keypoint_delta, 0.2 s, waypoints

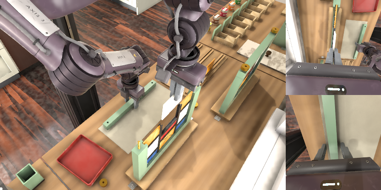R -47 743 565, 0 100 0, 76 0 -65, 44. L 91 449 368, 0 100 0, -76 0 65, 3. Base. Camera 766, 0 77 63, 100 0 0

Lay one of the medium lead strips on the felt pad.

R501488499498500500498500501 L515476528502500498496500504 B500500500
